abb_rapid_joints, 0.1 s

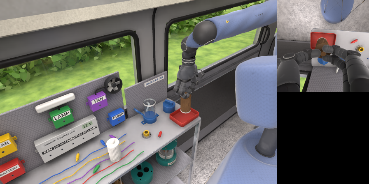R joints 157 42 -118 133 -73 49 86, 474 -198 154, -1 0 -100, -1 100 0, 3, tips 0 -17 158, 15 8 160, -15 9 160. Torso joints 356. Camera -15 420 676, 70 -47 -54, -59 -80 -7
MoveAbsJ [157.5,41.7,-118.1,133.1,-72.5,48.9,85.8], vmax, fine, tool0;
g_MoveTo 3.0;
Set_thumb [0.0,-17.0,158.4];
Set_index [15.2,7.7,159.7];
Set_middle [-15.2,9.3,160.0];
Set_torso [355.8];

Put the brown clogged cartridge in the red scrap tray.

MoveAbsJ [156.8,42.0,-117.9,133.8,-72.1,48.1,86.5], vmax, fine, tool0;
g_MoveTo 0.0;
Set_thumb [0.0,-9.0,154.4];
Set_index [15.2,1.3,156.5];
Set_middle [-15.2,2.3,157.0];
